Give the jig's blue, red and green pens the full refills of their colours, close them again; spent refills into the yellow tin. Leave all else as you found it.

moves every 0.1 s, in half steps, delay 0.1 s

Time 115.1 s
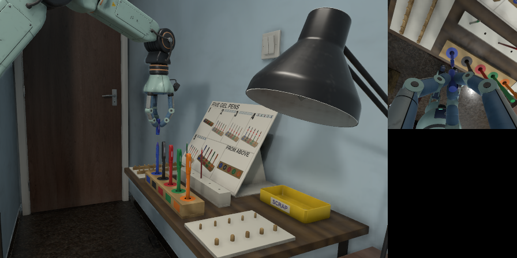C508 R474525479500600500544500410007t500489646i510505647m490505646e419445415

R500560496
R499556498t500512494i483491489
R500542500
R500530500
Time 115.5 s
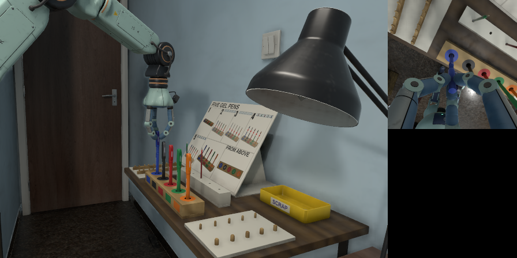C508 R473537479500600500544500410006t500488646i509505646m490505646e420447417

R500520500
R500516500t500509496i488493493m513494493
R499510498t500503499i496498498m504498498
Rt500499500i501501500m499501500
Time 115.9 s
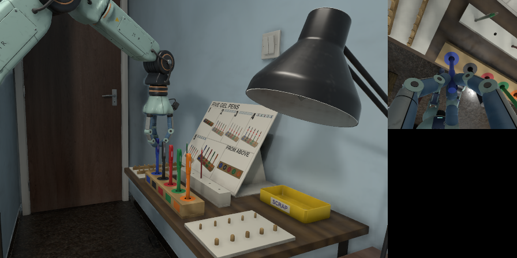C508 R473542479500600500544500410007t500488646i509505646m490505646e421448418

R500506500t500497500i502502500m497502500
Rt500495500i504502500m496503500
Rt500491500i508504500m493505500
Rt500494500
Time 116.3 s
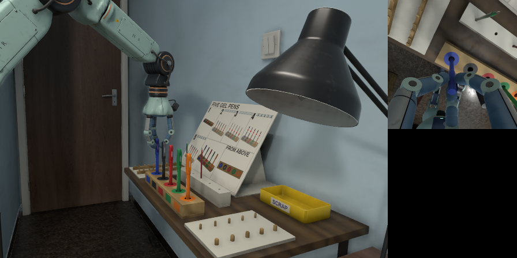C508 R473542479500600500544500410013t500485646i512507646m487506646e421448418

Rm496503500
Rm499501500
hold
hold
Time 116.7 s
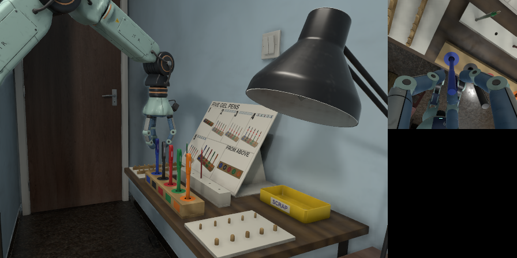C508 R473542479500600500544500410026t500479646i518511646m482510646e421448418

R502468499
R503440493
R516444469
R533466439
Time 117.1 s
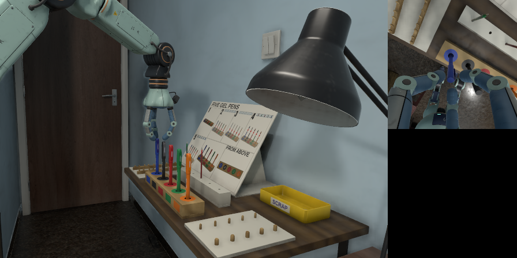C508 R474534477500600500544500410026t500479646i519511646m482510646e420446416

R547484414
R551494401
R543498414500502500500
R529500444
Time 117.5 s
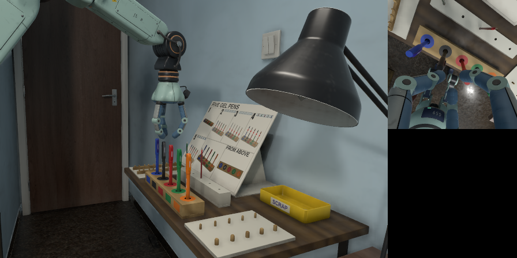C508 R484531458500600501544501410026t500479646i519511646m482510646e420442408

R515500472
R505502492
hold
hold
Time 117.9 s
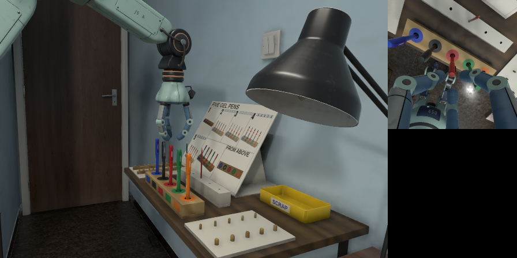C508 R486531453500600501543501410026t500479646i519511646m482510646e420441405

R499522498
R499542498
R500544500
R500536500
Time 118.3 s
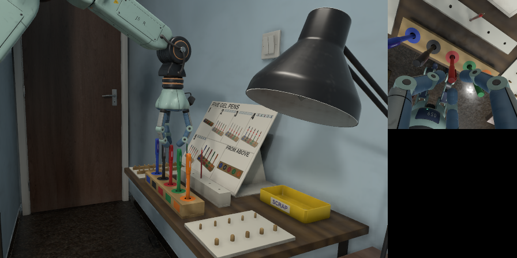C508 R486537453500600500543501410026t500479646i519511646m482510646e421442406

R499522498
hold
hold
Rt500504500i496498500m504498500
hold
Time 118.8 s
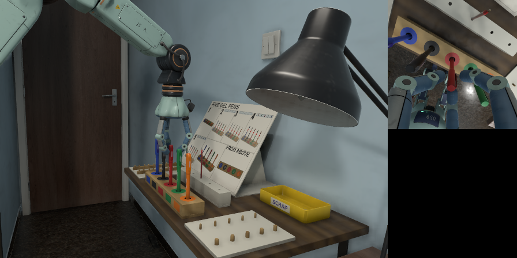C508 R486541452500600501543501410026t500479646i519511646m482510646e422443407

Rt500504500m504498500
Rt500504500i496498500m504498500
Rt500504500i496498500m504498500
Rt500504500i496498500m504498500
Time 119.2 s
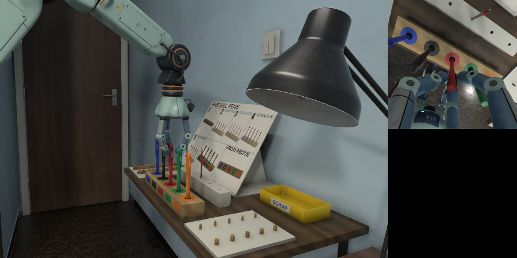C508 R486541452500600501543501410017t500484646i515509646m486508646e422443407

Rt500505500i496498500m504498500
Rt500499500i496498500m504497500
Ri496497500m500499500
R500498500t500506497i494497496m506496496
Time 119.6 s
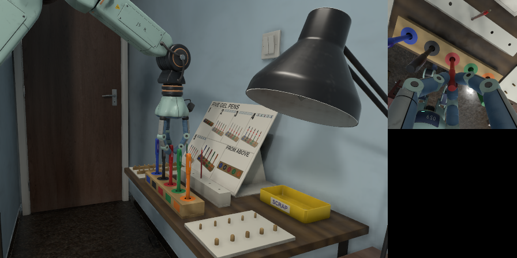C508 R486541453500600501544501410010t500486647i511506647m489506647e422443407

R501496502500502500500t500513494i489494492m513494492
R501494502500514500500m513494492
R500492500500526500500i488493493m513493492
R500490500500530500500t500511495i486492492m514491491
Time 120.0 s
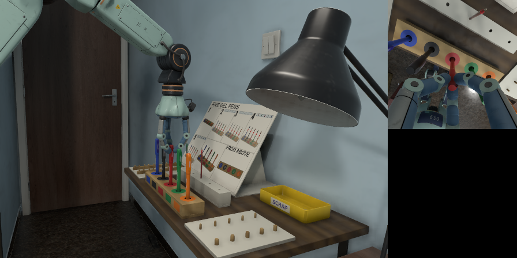C508 R486540453500600500537501407007t500488646i510506646m490507646e422443407

R500490500499528498500t500513494i484492490m516489490
R500496500500518500500t500511494i486493491m514490491
R500500500t500509495i488494493m511492493
hold
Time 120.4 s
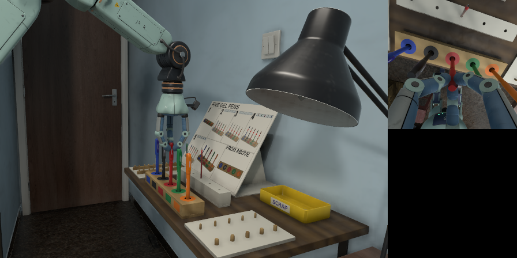C508 R486539453500600501521501402006t500489646i510505646m490506646e422443406

hold
R500468500t500509496i490495494
R502438499t500508496i491495495m510494494
R509432487i491496495
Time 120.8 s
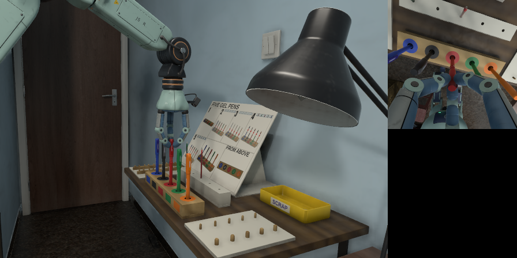C508 R486534453500600501521501402007t500488646i510505646m490506646e421442406

R521446473500496500500i490495495
R541470446498494501500t500509496i489495494m511493494
R559490420498494501500
R568500410500494500500
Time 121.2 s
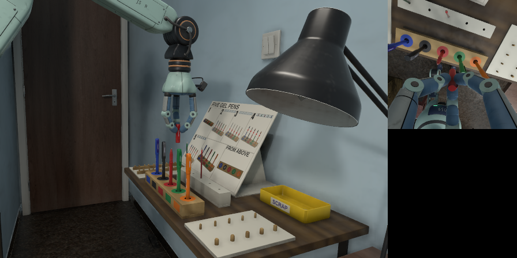C508 R493525443500600500524500403007t500488646i510506646m490506646e420441402

R572500405499492498500i489494494m512492493
R571502403499492498500i489493493m512492492
R571502403500492500500
R571502406500492500500
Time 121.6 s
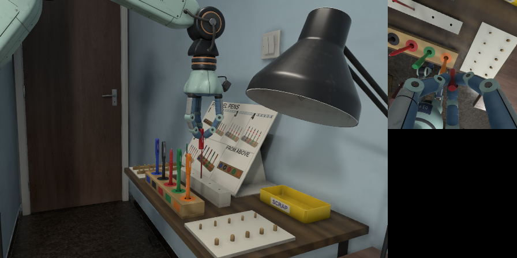C508 R508525422500600501529501404007t500488646i510506646m490506646e427443398

R571502406499494498500
R569510407499494498500
R567524408499492498500
R556554424499490498500
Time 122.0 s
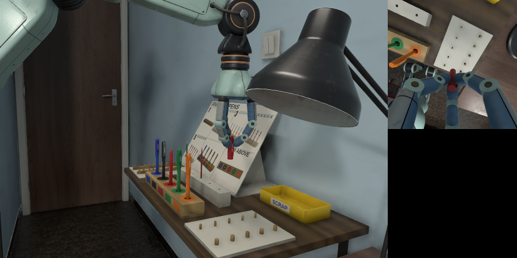C508 R523526401499600501535501406007t500488647i510505646m490505646e438449392

R538586448499490498500
R520606471499492498500t500510495i489495494m511493493
R506608491499494498500
R500588500499494498500
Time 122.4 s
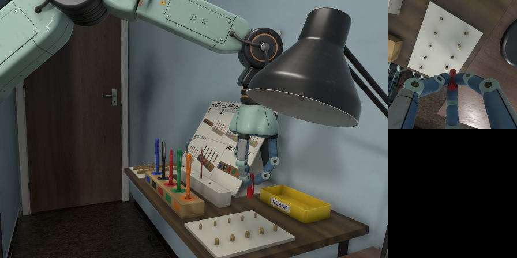C508 R531545391499600501541501409007t500488646i510506646m490505646e448457388

R498558501
R498530501499498498500
hold
hold
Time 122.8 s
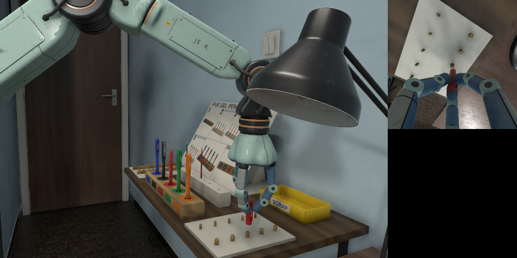C508 R531556391500600500543500410007t500488646i510506646m490505646e451461389

hold
hold
R500504500
R498510501
R498512501
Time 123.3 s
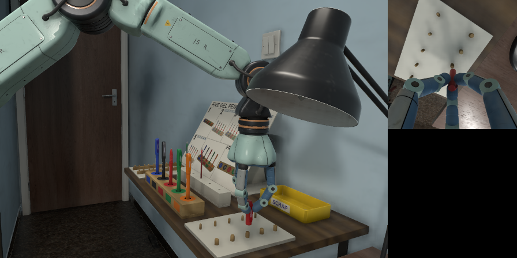C508 R531557391500600500543500410007t500488646i510506646m490505646e451461389

R498510501
R498510501
R500512500
R500512500
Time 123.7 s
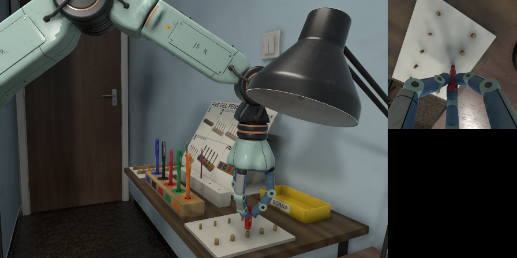C508 R530559391500600500543500410007t500488646i510506646m490505646e452461389

R500510500
R500510500
R500512500
R500512500
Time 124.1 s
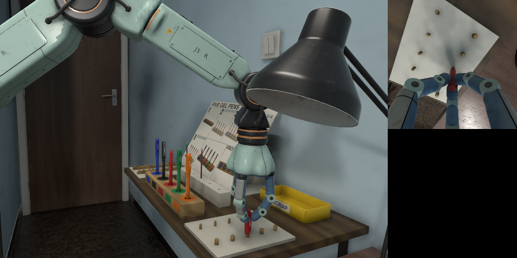C508 R530562391500600500543500410007t500488646i510506646m490505646e452462389

R500510500
R500508500
R500506500t500507496i492495496m509495495
Rt500502499i497498499m503498499
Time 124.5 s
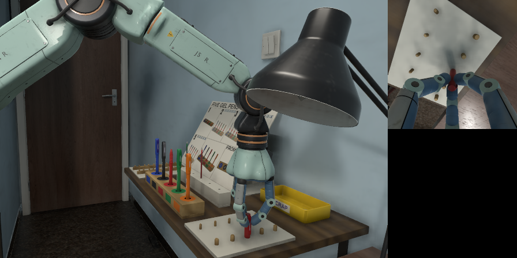C508 R531564391500600500543500410007t500488646i510506646m490505646e453463389

Rt500499500i501501500m499500500
Rt500497500i503502500m497501500
Rt500495500i504502500m496502500
Rt500491500i508504500m493504500
Rt500494500i506503500
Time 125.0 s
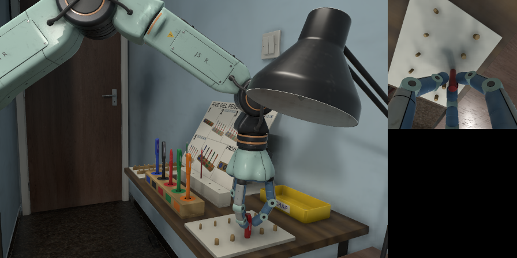C508 R531564391500600500543500410015t500484646i513508646m487507646e453463389

hold
R500500500
hold
hold
R500464500500502500500t500505500i497498500m504498500
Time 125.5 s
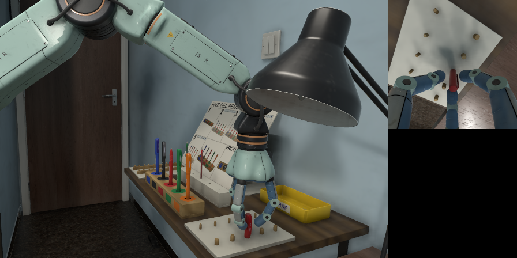C508 R530564391500600500543500410026t500479646i518510646m482510647e453463389

R500424500500506500500
R498394504500514500500i497498500m504498500
R491384513501522502500i498499499m503499499
R472394539501528502500t500505498i494497497m507496497
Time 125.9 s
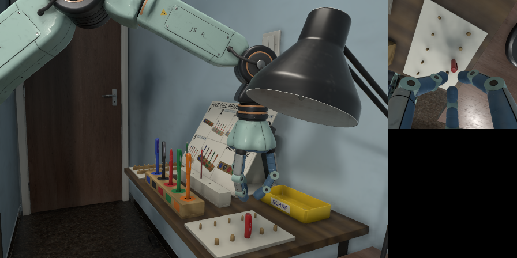C508 R530546392501600500536500407018t500484646i515509646m485508647e449458389

R452418566498530501500t500501499i499500499m502499499
R436454590498528501500t500503499i496498499m504497498
R426486601501526502500t500497501i501501502m497502501
R424500605501524502500m497502502
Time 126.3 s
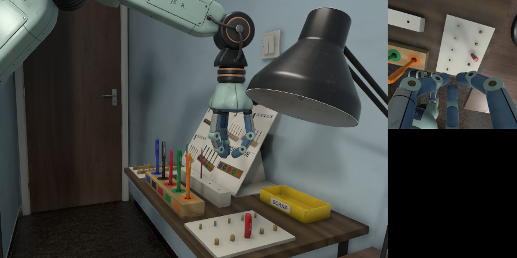C508 R519532408501600500515500401010t500487645i512507645m489506645e437449393

R422504606500522500500i502501502
R422504606500522500500t500499501
R423504603501524502500
R425504602501524502500
